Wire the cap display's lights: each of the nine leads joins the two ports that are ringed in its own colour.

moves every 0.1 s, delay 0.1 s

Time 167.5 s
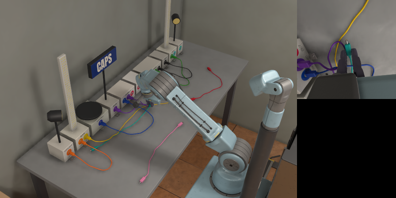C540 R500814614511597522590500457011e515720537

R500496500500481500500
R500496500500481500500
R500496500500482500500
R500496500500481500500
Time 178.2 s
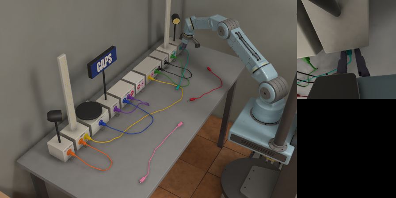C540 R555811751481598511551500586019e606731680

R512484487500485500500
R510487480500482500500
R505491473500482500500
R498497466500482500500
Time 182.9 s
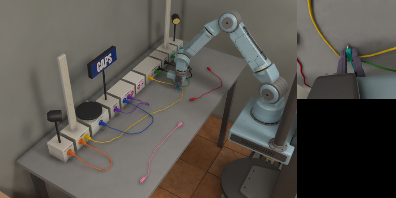C540 R542821658495599491409500542012e598709653

hold
hold
hold
R500491503499502500500
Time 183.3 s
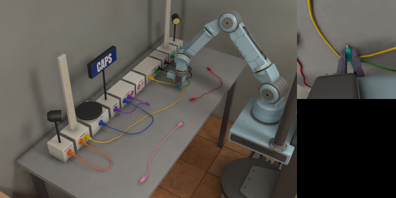C540 R542821658495599491409500542012e598709653

R501482506499504500500
R502481512499509500500
R502485517499514500500
R503487520499518501500
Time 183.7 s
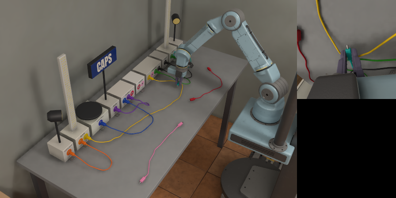C540 R543815661494599490414500550012e601706653

R503487521499519501500
R503487522499519501500
R503488522499519501500
R505489522499519501500
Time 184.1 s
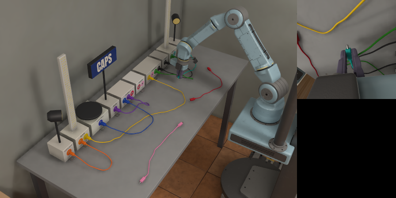C540 R544808672490599491434500575012e606703654

R506492523499519501500
R507495523499518502500
R507498524499518502500
R508500524500519501500
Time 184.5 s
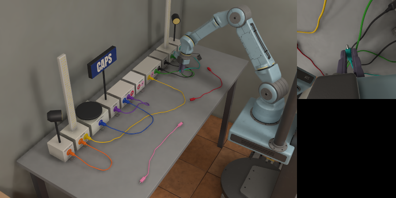C540 R547806681486599493455500589012e608702655

R509501525500519501500
R508500524500518502500
R508500525500519502500
R506500525500519501500
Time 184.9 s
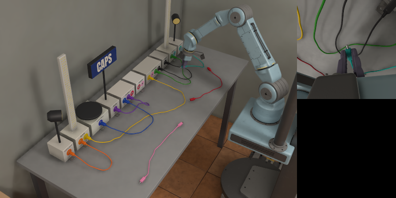C540 R550806691482598497482500598012e610702657

R505500526500519501500
R503501525500518502500
R502500525500519502500
R501500526500519502500
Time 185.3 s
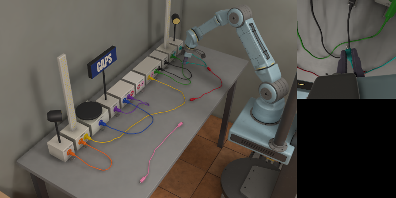C540 R552806702479598503511500599012e610704659

R498500526500519502500
R497501526501519501500
R497502527501518501500
R496506531501515501500
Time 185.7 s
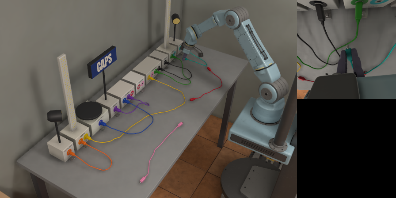C540 R552807714479597509539500592012e607707660

R494510536500512501500
R491514535500507501500
R491514530
R490509521
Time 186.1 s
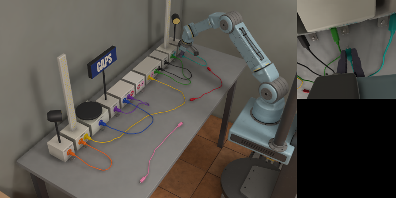C540 R548812730480597513552500585012e601719669

R490504513
R494501505
hold
R500499500500501500500
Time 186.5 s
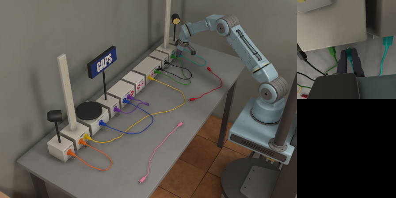C540 R545813734479597513552500585012e600723671

hold
R500500500
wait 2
R499500500
R498501501501500501500
R498501502501500502500
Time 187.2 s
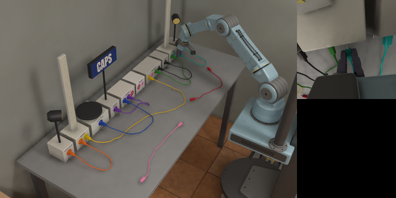C540 R545813734479597513553500585012e599724670

R498501502501500502500
R497500501
R496500501
R497500502
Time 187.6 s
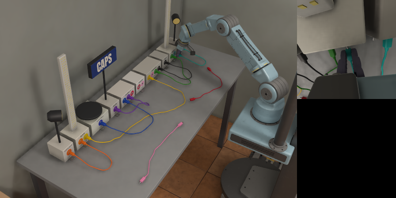C540 R544813734477596514553500585012e600724671

R497501502
R497500502
R496499502
R497499502
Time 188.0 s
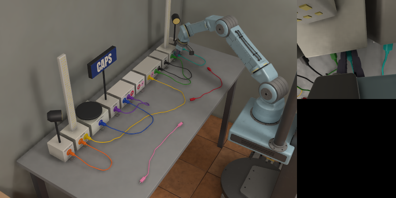C540 R543813735477596514553500585012e599725671

R497500502
R496500503
R495500503
R494500503
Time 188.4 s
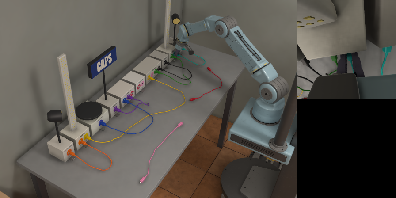C540 R542813736478597514553500585012e598727672

R494500503
R494500503
hold
R496500502
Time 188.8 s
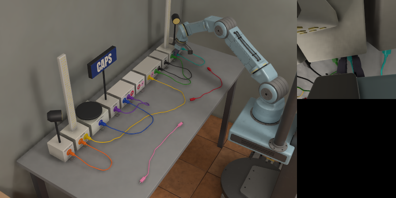C540 R541813736478597514553500585012e597728672

hold
hold
R498500501
R499500500
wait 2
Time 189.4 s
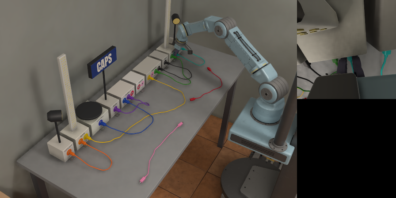C540 R541813736478596514553500585012e597727672

R499500500500499501510
R499500500500499501506
hold
hold
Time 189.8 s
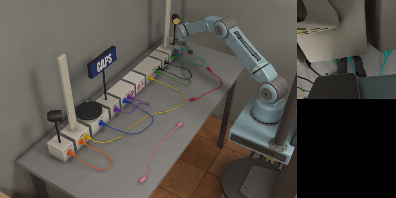C540 R541813736477596514553500585018e598727672

hold
hold
R501500499
R502500497
R503500497
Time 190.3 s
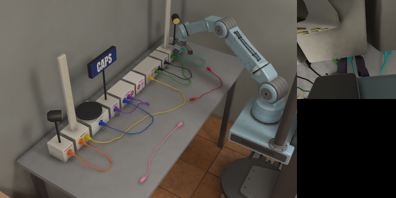C540 R541813736477596514552500585018e598727672

R503500498
hold
R501500501
hold
